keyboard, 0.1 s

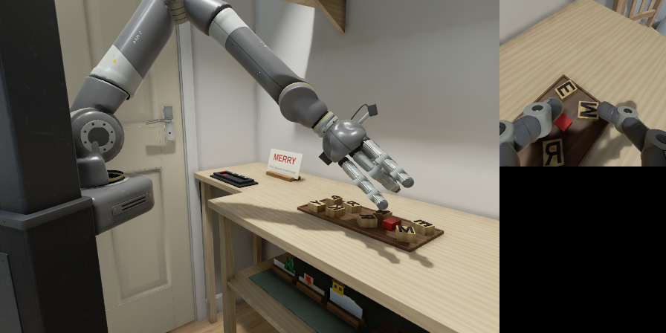R 308 178 659, 71 66 -25, -31 -3 -95, 40, tips 0 -36 175, 30 119 162, 0 27 177, -30 119 162. Base. Camera 306, 0 20 98, 100 2 0

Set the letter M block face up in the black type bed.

> d3 f3 s4 z10 index 0 -2 2 ring 0 -2 2
